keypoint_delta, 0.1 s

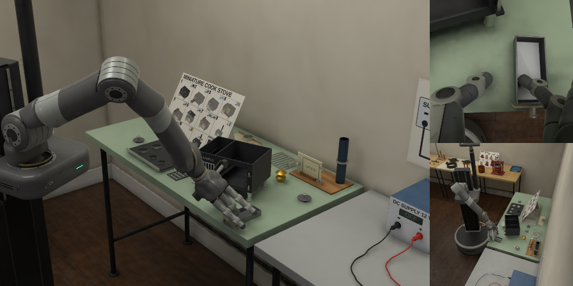R 44 1030 1754, 49 83 28, 58 -7 -81, 42, tips 0 -26 176, 30 121 160, 0 39 178, -30 122 160. Base. Camera 1057, 0 41 91, 100 0 0

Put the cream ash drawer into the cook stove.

R500501500503500494497500503t500506500i500503497m500500500r500503497 B500500500
